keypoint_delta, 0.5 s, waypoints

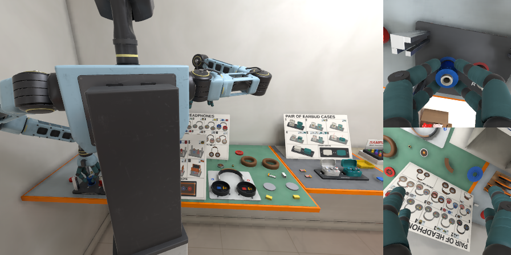R 46 211 937, 0 100 0, -93 0 -37, 112, tips 19 -66 131, 19 66 131, -19 66 131, -19 -66 131. L -506 542 740, -5 100 0, 99 5 11, 18, tips 18 17 132, 19 -17 131, -19 -17 131, -19 18 131. Base. Camera 590, 0 35 94, 100 0 0

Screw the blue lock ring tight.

R499500500501500500501500500i500500500 L500500500472498538529501463t500500500i500499500m500500500r500500500
